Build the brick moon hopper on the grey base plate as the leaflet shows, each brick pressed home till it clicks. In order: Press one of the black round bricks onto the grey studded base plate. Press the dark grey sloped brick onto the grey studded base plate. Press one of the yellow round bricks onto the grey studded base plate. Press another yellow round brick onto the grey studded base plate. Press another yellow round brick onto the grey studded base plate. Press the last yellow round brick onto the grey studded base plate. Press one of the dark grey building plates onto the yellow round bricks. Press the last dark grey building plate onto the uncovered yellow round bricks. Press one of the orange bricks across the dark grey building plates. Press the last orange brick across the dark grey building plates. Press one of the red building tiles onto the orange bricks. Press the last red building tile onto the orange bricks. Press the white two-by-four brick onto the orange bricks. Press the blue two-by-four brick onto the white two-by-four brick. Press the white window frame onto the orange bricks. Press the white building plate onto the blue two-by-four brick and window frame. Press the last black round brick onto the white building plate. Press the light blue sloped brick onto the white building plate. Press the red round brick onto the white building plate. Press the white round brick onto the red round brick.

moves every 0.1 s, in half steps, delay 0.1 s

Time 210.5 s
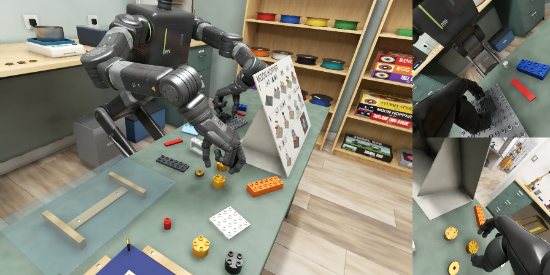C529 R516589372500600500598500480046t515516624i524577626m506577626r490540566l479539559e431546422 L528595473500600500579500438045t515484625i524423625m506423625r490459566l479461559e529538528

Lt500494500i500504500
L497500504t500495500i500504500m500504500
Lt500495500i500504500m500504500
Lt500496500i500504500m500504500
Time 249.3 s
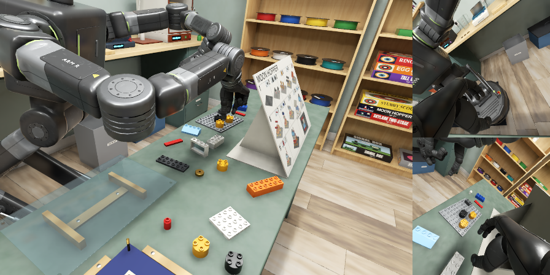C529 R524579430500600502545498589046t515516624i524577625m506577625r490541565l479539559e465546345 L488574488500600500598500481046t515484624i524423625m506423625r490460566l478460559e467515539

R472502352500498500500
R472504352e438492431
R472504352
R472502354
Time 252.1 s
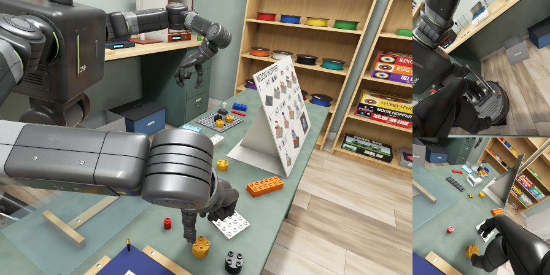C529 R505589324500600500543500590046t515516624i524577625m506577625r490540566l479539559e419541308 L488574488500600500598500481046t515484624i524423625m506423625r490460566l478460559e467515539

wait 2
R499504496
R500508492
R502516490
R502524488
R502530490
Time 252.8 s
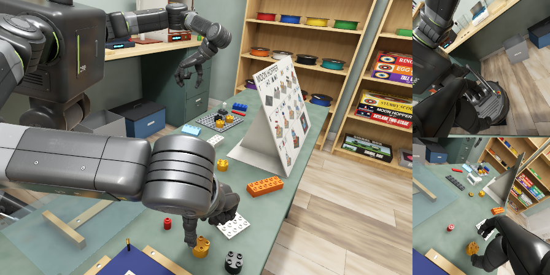C529 R505590323500600500543500590046t515516624i524577625m506577625r490540566l479539559e420542308 L488574488500600500598500481046t515484624i524423625m506423625r490460566l478460559e467515539

R499534494
R499534496
R498532498t500503500i500497500m501498500
R496524497t500505500i500495500m501495500
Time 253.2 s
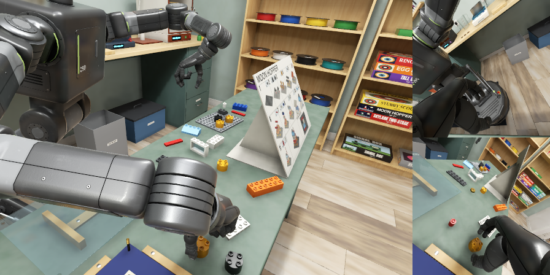C529 R506596322500600500543500590046t515516624i524577625m506577625r490540566l479539559e421544309 L488574488500600500598500481046t515484624i524423625m506423625r490460566l478460559e467515539

R496516499t500505500i500495500
R498508500t500504500i500495500m500495500
Rt500504500i500495500m500495500
Rt500504500i500495500m500495500
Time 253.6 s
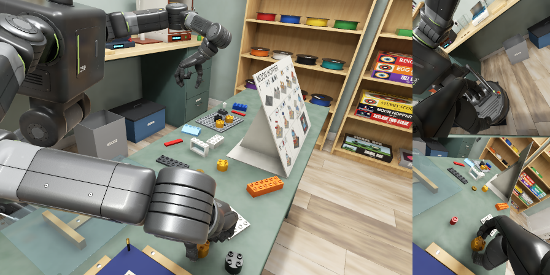C529 R506599322500600500543500590034t515522624i523571625m507571625r490540566l479539559e421545309 L488574488500600500598500481046t515484624i524423625m506423625r490460566l478460559e467515539

Rt500504500i500495500m500495500
Rt500504500i500495500m500495500
Rt500501500i500499500m499500500
Rt500507499i500497499m499498499
R496498497t501515496i499494498m500494497r500500497l500501498
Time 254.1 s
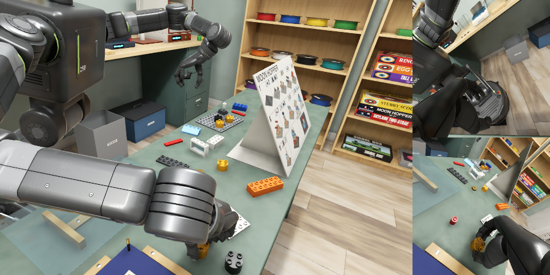C529 R506599322500600500543500590027t515524625i524566626m507566626r490540566l479539559e421545309 L488574488500600500598500481046t515484624i524423625m506423625r490460566l478460559e467515539

R496490499t502523493i499489497m500490496l501500497
R498468512t502524492i498488496m500489495r500500497l501501497
R499444535i498487496m499488496r500500497l501501498e510480500
R501430567t502523493l501500498
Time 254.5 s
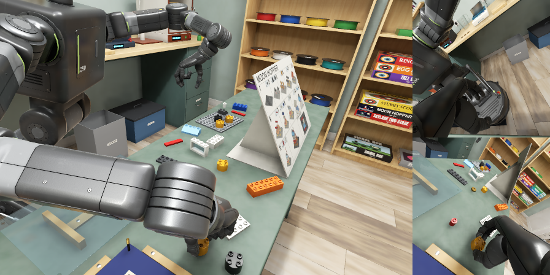C529 R506596323500600500543500590024t515527624i524566625m506566625r490540563l479540556e421544309 L488574488500600500598500481046t515484624i524423625m506423625r490460566l478460559e467515539

R500436602r500500497l500500498
R500458626502498500500l500500498
R500482636r500501497l500500498
R500496643
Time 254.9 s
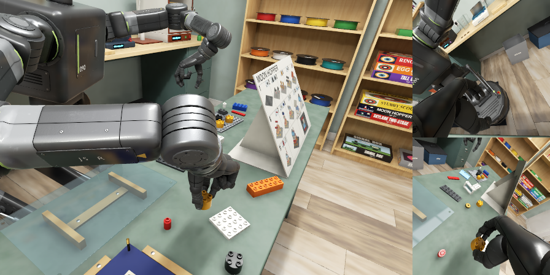C529 R506584341500600500543500590024t515526624i524565625m506565625r490540560l479540554e421541308 L488574489500600500598500481046t515484624i524423625m506423625r490460566l478460559e467515539

R500502645r500501498l500501498e558514526
R502502645500498498500e571516534
R502500643e577516542
R500502645r499501499l500501499
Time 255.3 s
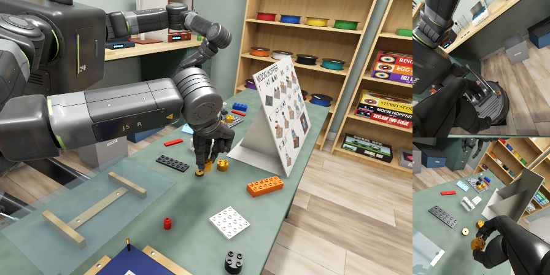C529 R507583370500600500542500591024t515526624i524565625m506565625r490541557l478541552e429543312 L488574488500600500598500481046t515484624i524423625m506423625r490460566l478460559e467515539

R500502645
R501502641502500500500
R500500643
R500500645e596510590
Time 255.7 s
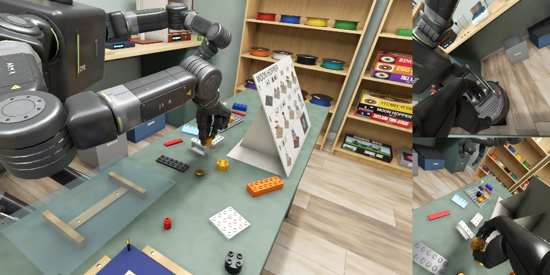C529 R507583400500600500542500591024t515526624i524565625m506565625r490542556l478542551e443547321 L488574488500600500598500481046t515484624i524423625m506423625r490460566l478460559e467515539

R500502643500498500500e592504600
R501502641e587504609
R500500643e578504619
R498502642e571504626
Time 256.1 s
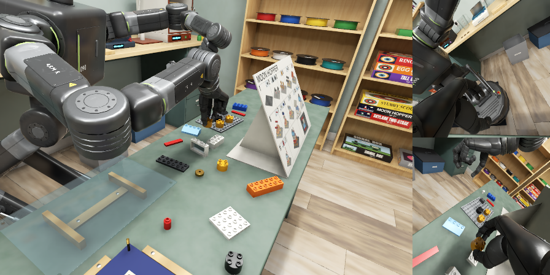C529 R508583429499600500541501591024t515526624i524565625m506565625r490542556l478542551e460548339 L488574489500600500598500481046t515484624i524423625m506423625r490460566l478460559e467515539

R499500638e560500628
R499508620502498498500e546502619
R500516592
R499536555
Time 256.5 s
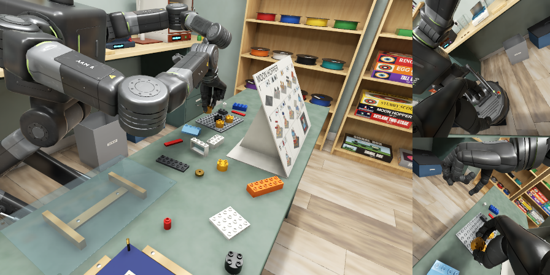C529 R508583457499600500540501592024t515526624i524565625m506565625r490542556l478542551e471549361 L488574489500600500598500481046t515484624i524423625m506423625r490460566l478460559e467515539

R497556524
R497558505
R496544497
R498522498
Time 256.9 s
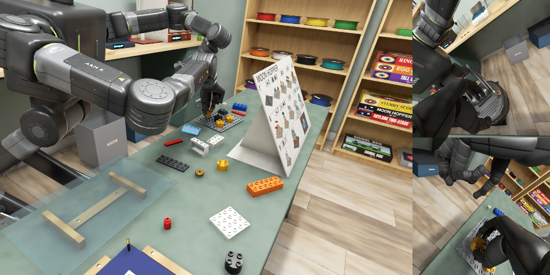C529 R508593465500600500540500592024t515526624i524565625m506565625r490542556l478542551e471553368 L488574488500600500598500481046t515484624i524423625m506423625r490460566l478460559e467515539

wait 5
R496500497
hold
hold
hold
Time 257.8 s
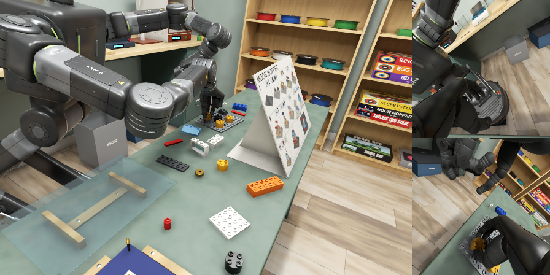C529 R508595465500600500540500592024t515526624i524565625m506565625r490542556l478542551e471555367 L488574488500600500598500481046t515484624i524423625m506423625r490460566l478460559e467515539

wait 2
R498504498
R499506496
R498510498500498500500
R496510497
R496508499
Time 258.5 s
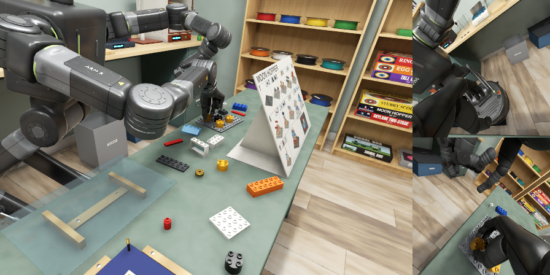C529 R509596465500600500539500592024t515526624i524565625m506565625r490542556l478542551e471555367 L488574488500600500598500481046t515484624i524423625m506423625r490460566l478460559e467515539

hold
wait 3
R496508497
R496512497
R496518497
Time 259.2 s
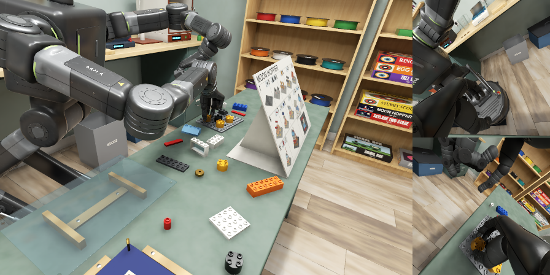C529 R509597465500600500539500592024t515526624i524565625m506565625r490542556l478542551e471556367 L488574488500600500598500481046t515484624i524423625m506423625r490460566l478460559e467515539

R496522497
R496524497
R496524497
R496526497
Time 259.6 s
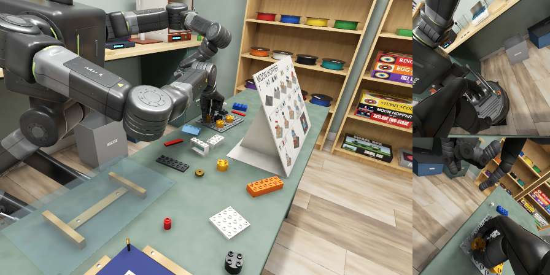C529 R509598465500600501539499592024t515526624i524565625m506565625r490542556l478542551e470557368 L488574488500600500598500481046t515484624i524423625m506423625r490460566l478460559e467515539

hold
hold
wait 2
R497512495t501513497i499494498m500495498
R497504495t500501500i500500501m500499500
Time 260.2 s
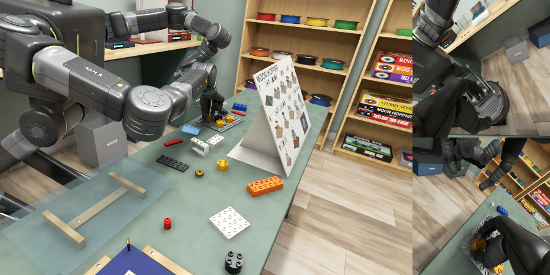C529 R509598465500600501539499592024t515525624i524564625m505564624r490542556l478542551e470557368 L488574488500600500598500481046t515484624i524423625m506423625r490460566l478460559e467515539

R496502497t500499500i500501500m500501500
Rt500499500i500501500m500501500
R495500495t500499500i500502500m500502500
R495498495t500498500i500503500m500503500
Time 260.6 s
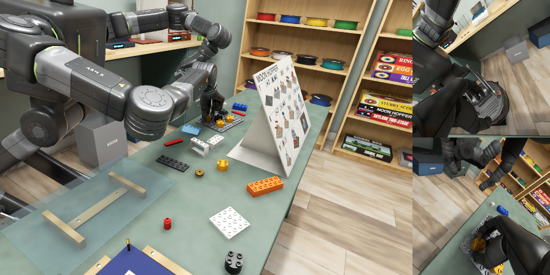C529 R509598465500600500539500592028t515523624i524566625m505566625r490542556l478542551e471557368 L489574489500600500598500481046t515484624i524423625m506423625r490460566l478460559e467515539

R496490497t500492500i500510500m500510500r500500503l500499503
R495476493t500493500i500510500m500510501r500499504
R484450477500496498500m501507501r501497504l501498506e507470493
R471428451500492500500r500499505l500499503e504460468
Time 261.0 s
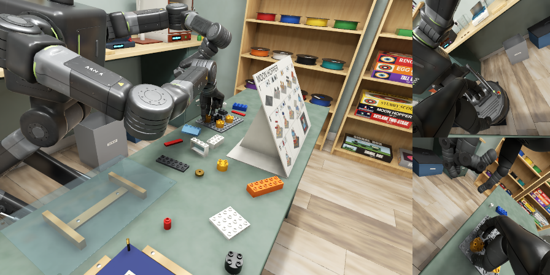C529 R508595464500600500539500592044t515517624i524576625m506576625r490541559l478541554e471556367 L488574489500600500598500481046t515484624i524423625m506423625r490460566l478460559e467515539

R453424419500488500500r500500504l500500503e492462437
R438436392500484500500r500501503l500500502 L497502495
R429460376500480500500r500500502 L500500492500496500500
R426484371500478502500t500501500r500500502 L502500480500490500500
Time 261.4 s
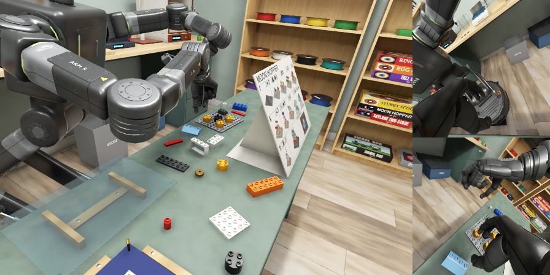C529 R499581447501600500530499595046t515516624i524577625m506577626r490541564l478540558e468549352 L488574488500600500598500481046t515484624i524423625m506423625r490460566l478460559e467515539

R424500369500478502500l501500501 L510502457500476500500
R426504369500478502500r500500501 L520502431500462500500e522506462
R424504367500478502500 L527502403500448498500e529506445
R424504367500478502500l500499501 L533502386500438498500e528508440
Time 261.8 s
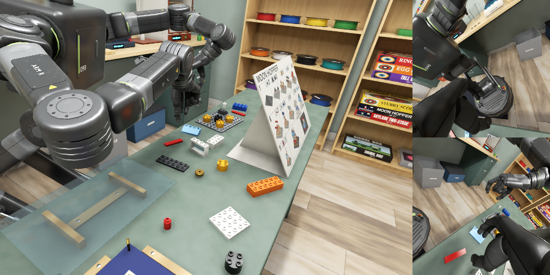C529 R484579422501600501516499599046t515516624i524577625m506577626r490541566l479540559e452548329 L492574479499600500600501501046t515484624i524423625m506423625r490460566l478460559e469515534

R424504367500478502500 L534502378500434500500e526514440
R424504369500478502500 L534502380500432500500e524514441
R424504367500478502500 L534502378498432498500e519510445
R424504367500478502500 L534500378498432498500e518508442
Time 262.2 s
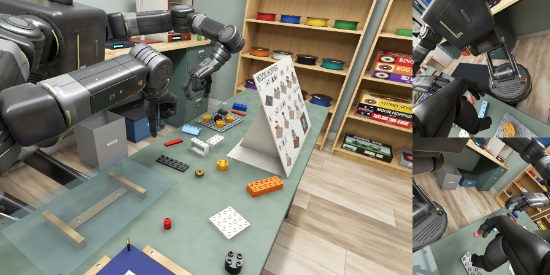C529 R469580396501600501501499600046t515516624i524577625m506577626r490540566l478539560e427543311 L499574455499600501589500545046t515484624i524423625m506423625r490460566l478460559e475516522

R424504367500478502500 L534500378498432498500e513502443
R424504369500476502500 L534502378498432500500
R424504367500476502500 L536502379500430498500e512516441
R426504367500478502500 L536502379500432498500e508514436
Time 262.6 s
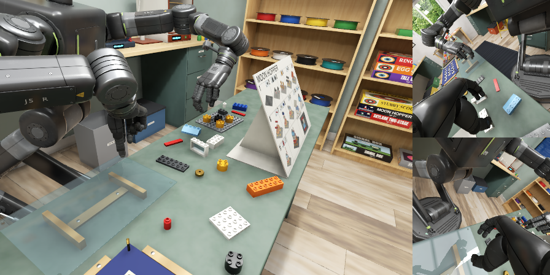C529 R455579370501600501485500599046t515516624i524577625m506577626r490540566l478539560e398530303 L506574431499600500559500581046t515484624i524423625m506423625r490460566l478460559e478516510

R424504367500478502500 L536500379498432498500e503500431
R424504367500478500500e427460516 L535500376498432498500e499492420
R424504367500478500500e442472517 L533502382498434498500
R424504367500478502500 L530506390498438498500e494506417
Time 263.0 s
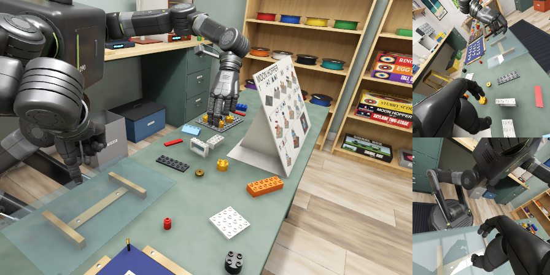C529 R440579344501600501471499596046t515516624i524577625m506577626r490540566l478539560e378517306 L514574406499600501516500599046t515484624i524423625m506423625r490460566l478460559e479515495

R424504367498478502500 L525520413498450498500e497530434
R424506369498478502500 L516540438500466498500e497548453
R427514373498478502500 L509564467500480498500e503566476
R433524383500480502500 L503570486e503570496
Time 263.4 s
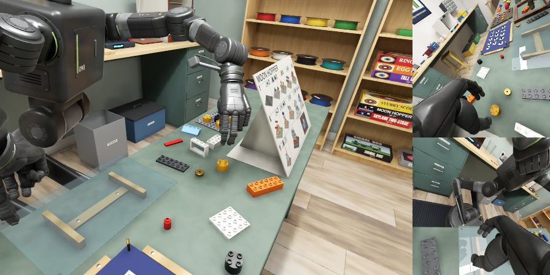C529 R426580319501600501457500590046t515516624i524577625m506577626r490540566l478539560e367512310 L519579391499600500485500599046t515484624i524423625m506423625r490460566l478460559e477518480

R447544408500486502500 L498558498e505560503
R464558436500490502500 L498536500e501542506
R480554467 L496516499
R491536486
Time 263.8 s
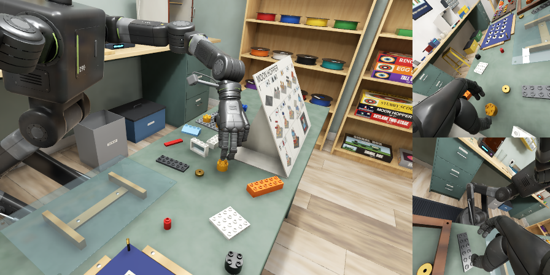C529 R417588303500600501449499586046t515516624i524577625m506577626r490540566l478539560e367512310 L519589390500600500483500599046t515484624i524423625m506423625r490460566l478460559e478529479

R497518495498498500500
hold
hold
R498504498
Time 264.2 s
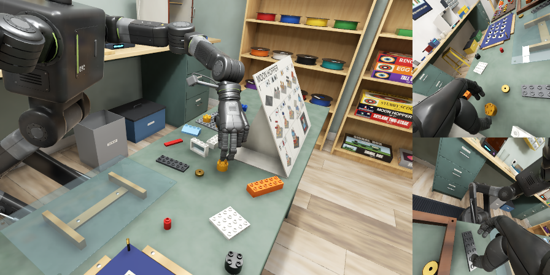C529 R416591302500600500448500586046t515516624i524577625m506577626r490540566l478539560e368513310 L519589390500600500483500599046t515484624i524423625m506423625r490460566l478460559e478529479

hold
hold
hold
R498506500
hold
hold
R498504498
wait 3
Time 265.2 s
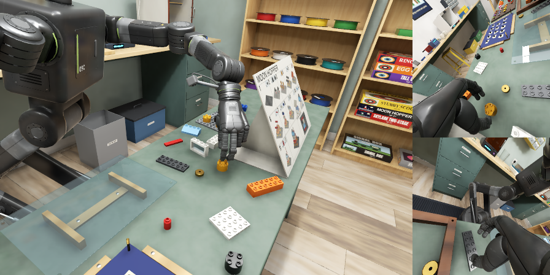C529 R416591302500600500448500586046t515516624i524577625m506577626r490540566l478539560e368513309 L519589390500600500483500599046t515484624i524423625m506423625r490460566l478460559e478529479

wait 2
L500508500
L500518500
L500528498e498538498
L500534498e496548497
L500534500e496546497
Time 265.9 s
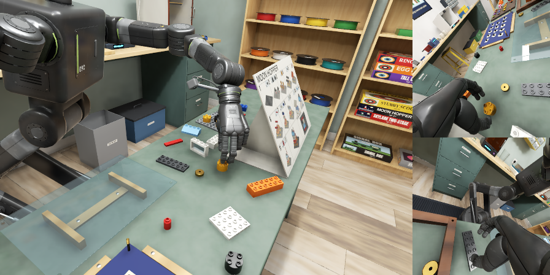C529 R416591302500600500448500586046t515516624i524577625m506577626r490540566l478539560e368513309 L520592390500600500483500599046t515484624i524423625m506423625r490460566l478460559e478532479

L498530500t500496500i500502500m500503500e496534499
L496524499t500494500i500504500m500505500e496526497
L496516499t500494500i500504500m500505500
L498506500t500495500i500504500m500505500
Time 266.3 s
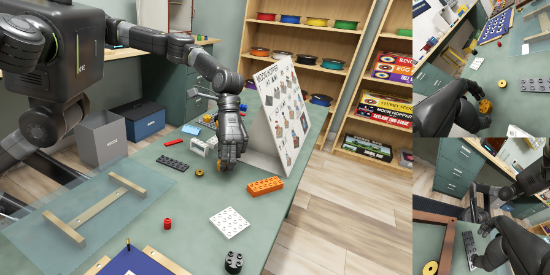C529 R416591302500600500448500586046t515516624i524577625m506577626r490540566l478539560e368513309 L520598390500600500483500599041t515481624i524424625m506425625r490460566l478460559e477539479

Lt500496500i500504500m500505500
Lt500496500i500504500m500505500
L496502499t500496500i500504500m500505500
Lt500496500i500504500m500505500
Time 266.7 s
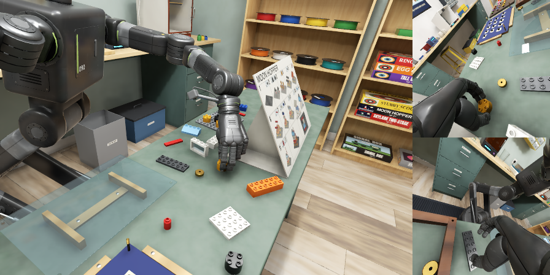C529 R416591302500600500448500586046t515516624i524577625m506577626r490540566l478539560e368513309 L520599390500600500483500599030t515475624i524430625m506432625r490460566l478460559e477539478

Lt500501500i500504501m501500500
Lt500497499i499500500m500502499
Rt500499500i499502500m500500499 Lt501489497i499502499m500505498r500499498l501500499
Rt500493501i498509501m499490495 Lt501483495i499505498m499508497r500500497l501500497
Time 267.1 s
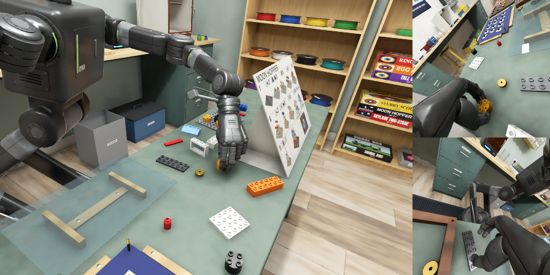C529 R416591302500600500448500586046t515516624i524577625m506577626r490540566l478539560e368513309 L520599390500600500483500599028t515475625i524432626m506433626r490460566l478460559e477539478

Rt500483501i495517501m498477480 Lt501482495i499508498m500509497r500500497
Rt501477499i495523499m499470462 Lr500500497l501500497
Rt501479498i494517498m501479459 Lt501484496r500500497
Ri496510497m501491471 Lr500500497l500500498
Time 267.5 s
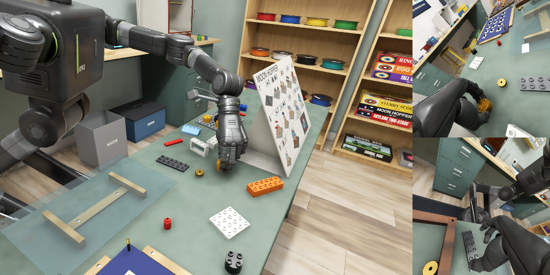C529 R416591302500600500448500586058t515501625i519595627m505553604r490540566l478539560e368513309 L520599390500600500483500599025t515472624i523432625m506434625r490460562l479460556e477539478

Rm501499488 Lr500500497l500500498
Rm500499495
Lr500499497l500499498
hold
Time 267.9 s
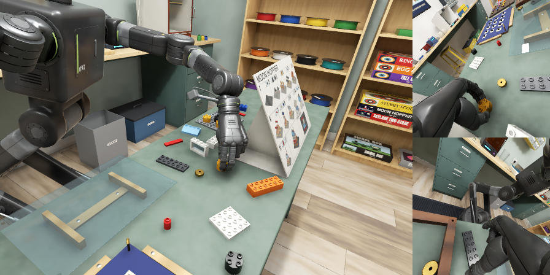C529 R416591302500600500448500586069t515488623i516601625m506544575r490540566l478539560e368513309 L520599390500600500483500599025t515472624i523432625m506434625r490460559l479460554e477539478

hold
Lr499499499l500499499
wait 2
Lr500498499l500500499
hold
Rt500509501i500497500 L496498499t501479493i499510497m499511495
Rt500514501i500491500 L496488499t501478493i499511497m499512495
Rt500514499i500491500 L496472509500496500500
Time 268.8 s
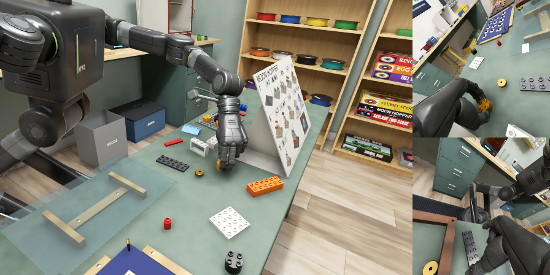C529 R416591302500600500448500586066t515490624i516599626m506543574r490540566l478539560e368513309 L520599390500600500483500599024t515472624i523432625m506434625r490457556l478459551e477539478

Rt500511494i500494498 L498450532500488500500t502477493e513482549
Rt500512487i500493490 L498438563500480500500
Rt500511485i500489483 L499442600500468500500
Rt501510488i501489484 L497460628500460500500
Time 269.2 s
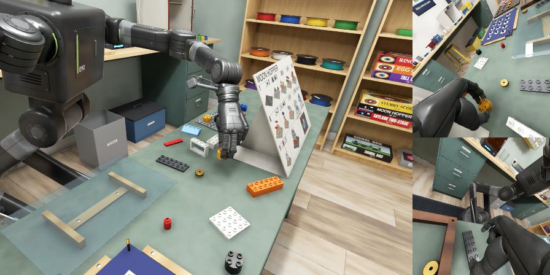C529 R416591302500600500448500586041t516509618i516587623m506543574r490540566l478539560e368513310 L520590396500600500476500597024t515472624i524432625m506434625r490457556l478459551e479535488

Rt500505494i500492491 L494482642502454500500e488458642
Rt500503498i500497498 L494498644502452502500e475466638
Rt500503499i500500499 L494502644502452502500e467476628
Rt500505499i500498499m500500498r500500499l501500499 L494504646500452502500e457488624
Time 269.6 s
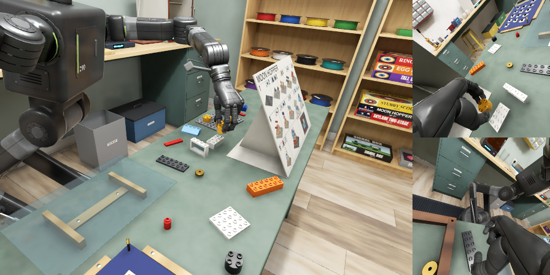C529 R416591302500600500448500586026t516518607i516575608m506543574r490540566l478539560e368513309 L520585424501600500448500585024t515472624i524432625m506434625r490457556l478459551e478525516

Rt500500499i500499500m501500500r500500501l501500500 L494502646502452500500e448490618
Rt500501500i500496500m501500500r500500499l500500499 L495500648502452500500e441496611
Rt500498500i500500501m500500501r500500501l500500501 L494502642502454502500e440502596
Ri500501500 L497504630502458502500e441506584
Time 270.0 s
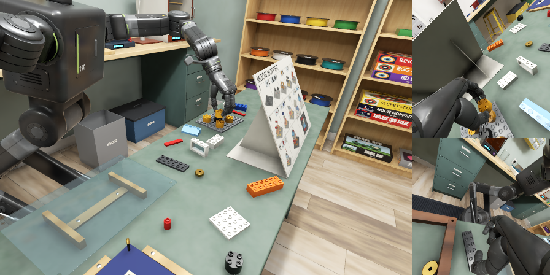C529 R416591302500600500448500586023t516520606i516574607m507543573r490540566l479539559e369513309 L519585454501600500423501564024t515472624i524432625m506434625r490457556l478459551e468522539

L496510601502466500500e451508562
L496524571502476500500
L497542536
L498552512502496500500
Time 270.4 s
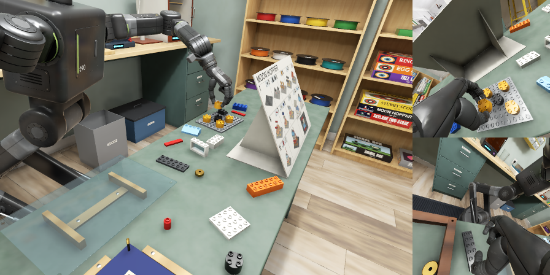C529 R416591302500600500448500586024t516520606i516575608m506543574r490540566l479539560e369513309 L519587476500600500410500543024t515472624i524432625m506434625r490457556l478459551e457523553

L498542500
L496526497500500500500
hold
hold
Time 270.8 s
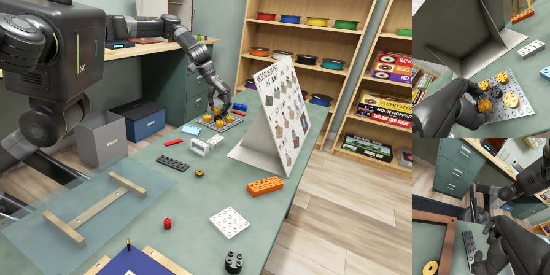C529 R416591302500600500448500586024t516520606i516575608m506543574r490540566l479539560e369513309 L519595477500600500409500541024t515472624i524432625m506434625r490457556l478459551e457528553

hold
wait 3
R500512498 L496504497500504500500
R503524496500502500500 L496508497500506500500t501478493i499511497m500511496
R503538496 L496512497
